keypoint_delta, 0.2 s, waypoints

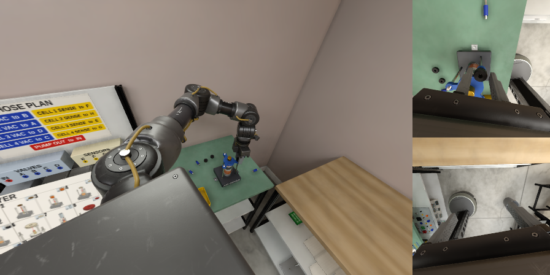R 571 313 -269, 0 100 0, 56 0 -83, 110. L 181 600 509, 0 100 0, 16 0 -99, 36. Head 56 41. Camera 1633, 0 65 76, 100 0 0

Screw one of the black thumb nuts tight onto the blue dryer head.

R500500500500501500500501500 L500500501527500511473501486
